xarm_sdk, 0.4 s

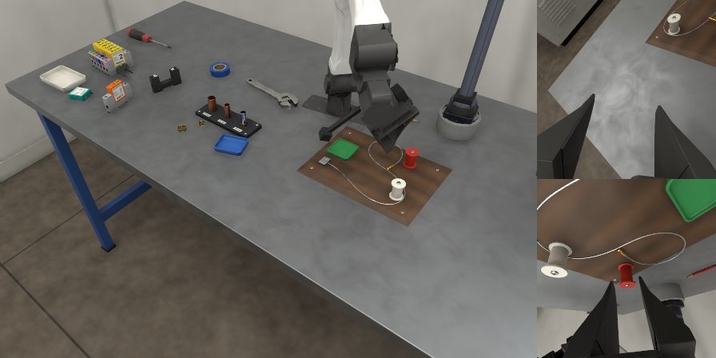R 243 -108 80, -38 37 -85, -67 -74 -2, 30. L 256 208 153, 58 -54 -60, -81 -33 -49, 75. Camera 1029 119 731, -60 -41 -68, -53 85 -6
right.set_servo_cartesian([243.1, -107.9, 80.0, -178.7, 31.8, -41.6])
right.set_gripper_position(344)
left.set_servo_cartesian([256.3, 208.0, 152.8, -140.9, -39.2, -95.1])
left.set_gripper_position(850)

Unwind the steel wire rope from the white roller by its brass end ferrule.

right.set_servo_cartesian([242.5, -103.9, 75.9, -178.3, 31.6, -41.3])
